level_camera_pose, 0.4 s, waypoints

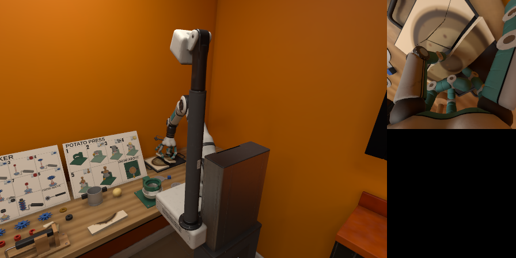R -156 720 1396, -13 98 -11, 83 17 53, 49, tips 0 -31 145, 112 -37 129, 19 28 148, -20 27 149, 20 7 93. Base. Camera 767, 2 34 94, 100 -5 0
R461680599487598489583517553049t500500500i500500500m500500500r500500500l500500500 B500500500

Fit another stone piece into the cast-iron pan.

R461681599490599491583513554035t500508497m496493498r504495498
